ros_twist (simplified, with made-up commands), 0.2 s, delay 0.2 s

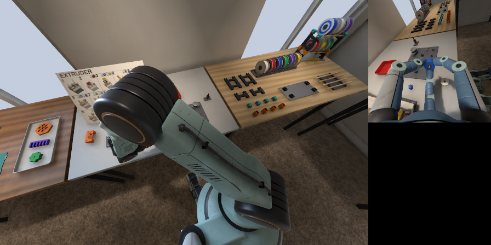R 314 142 902, 31 -91 -29, -70 -1 -71, 17, tips 0 -16 146, 14 8 146, -15 9 146. Base. Head -17 61. Camera 38 191 1450, 46 -14 -88, -30 -95 0

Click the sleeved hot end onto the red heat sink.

twist: {linear: {x: -0.022, y: 0.123, z: -0.062}, angular: {x: 0.48, y: -0.85, z: 1.49}}
gripper: {position: 0.003}
thumb: {thumb_x: 0.000, thumb_y: 0.000, thumb_z: 0.000}
index: {index_x: 0.000, index_y: 0.000, index_z: 0.000}
middle: {middle_x: 0.000, middle_y: 0.000, middle_z: 0.000}
cmd_vel: {linear: {x: 0.000, y: 0.000}, angular: {z: 0.00}}
head: {pan: 0.00, tilt: 0.00}
